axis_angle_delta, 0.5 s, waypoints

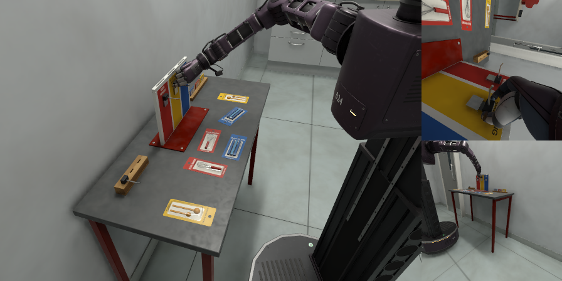R 504 -491 984, 77 -34 -54, 38 92 -4, 11, tips 13 23 104, 12 56 105, 6 38 53, -8 35 47, -18 35 42. Base. Camera 454 470 1459, -6 -78 -62, -100 9 -1

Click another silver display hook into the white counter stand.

position: 0.2 -0.1 0.6; rotation: 0.18 -0.98 0.06 0.5; gripper: 0.0; thumb: 0.2 1.7 -0.5; index: 0.3 -1.8 -0.6; middle: 0.0 0.0 0.0; ring: 0.0 0.0 0.0; little: 0.0 0.0 0.0
base: 0.0 0.0 0.0
